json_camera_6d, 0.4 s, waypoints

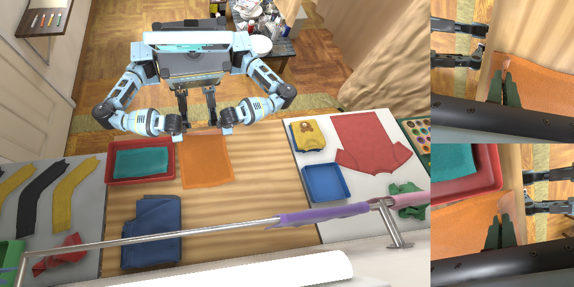R -186 -45 1052, -6 17 98, -16 -97 16, 3. L 44 -81 1094, -8 17 98, 17 97 -15, 4. Base. Camera 1835, 2 -43 -90
{"right": {"position": [-0.186, -0.045, 1.052], "rotation": [-0.986, 0.146, -0.084, -0.158, -0.974, 0.161], "gripper": 0.003}, "left": {"position": [0.044, -0.081, 1.094], "rotation": [0.983, -0.150, 0.106, 0.166, 0.974, -0.154], "gripper": 0.004}, "base": [0.000, 0.000, 0.000]}

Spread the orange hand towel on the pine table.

{"right": {"position": [-0.182, -0.004, 1.060], "rotation": [-0.986, 0.145, -0.083, -0.152, -0.985, 0.086], "gripper": 0.000}, "left": {"position": [0.049, -0.046, 1.101], "rotation": [0.983, -0.153, 0.101, 0.161, 0.984, -0.076], "gripper": 0.006}, "base": [0.000, 0.000, 0.000]}
